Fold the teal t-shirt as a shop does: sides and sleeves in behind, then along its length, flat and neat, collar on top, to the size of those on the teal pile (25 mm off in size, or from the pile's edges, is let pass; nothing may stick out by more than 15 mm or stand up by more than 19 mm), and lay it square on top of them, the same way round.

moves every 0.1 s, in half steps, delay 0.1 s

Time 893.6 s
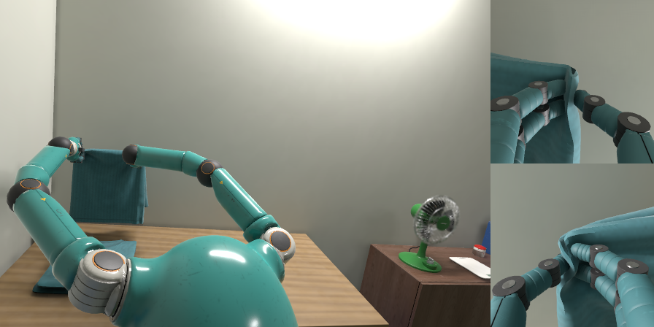C511 R392572584478521595505598480000t500491645i512507646m488507645e477563510 L335572571478521595495402521004t500508646i512487645m488488645e369581447

R503520490498500499500 L502522489
R504520489 L503522488498500499500
R504520486497500501500 L503520488e492494482
R504520481 L505520484497500501500
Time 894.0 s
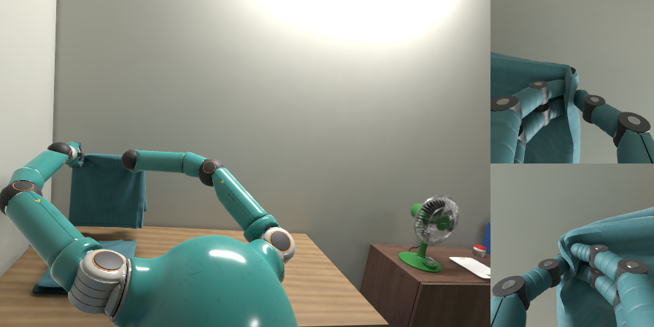C511 R393577582479522595505597478000t500491645i512507646m488507645e479562511 L336577569478522595495402521004t500508646i512487645m488488645e366581442

R505520480496500500500e508498510 L508520479496500500500
R507518476e510502515 L506518474497500498500
R506518474497500498500 L506518474497500498500
R507516469497500498500 L507518472494500499500
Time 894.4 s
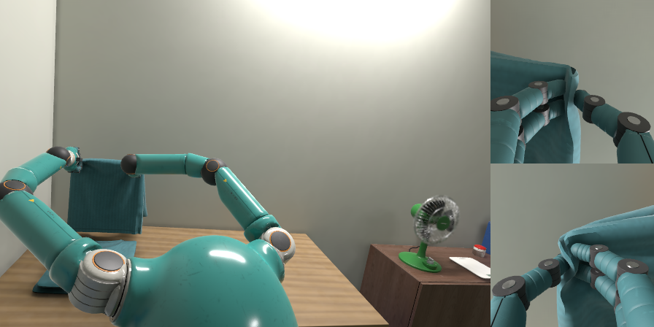C511 R394581577479525595505597476000t500491645i512507646m488507645e480562512 L337581564478524595495403524004t500508646i512487645m488488645e364580438

R508512467494500499500 L507514469494500499500
R508514467494500499500 L509514466494500499500
R508514467494500499500 L509516466494500499500
R508516467494500499500 L508518467494500499500
